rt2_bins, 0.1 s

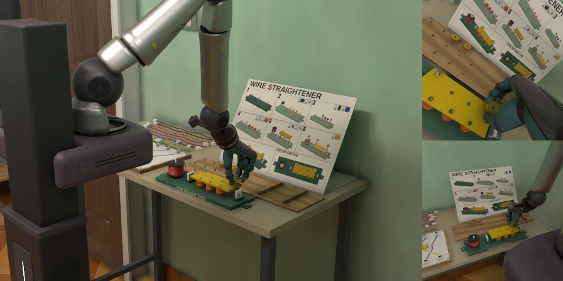R 462 -59 52, -1 3 -100, 100 4 -1, 17, tips 16 31 124, 23 62 125, 6 66 125, -11 43 56, -22 42 51. Base. Camera -634 -1068 632, 67 68 -30, 71 -70 0

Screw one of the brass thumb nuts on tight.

0 128 128 128 128 128 96 249 128 128 128 128 128 128 128 128 128 128 128 128 128 128 128 128 128 128
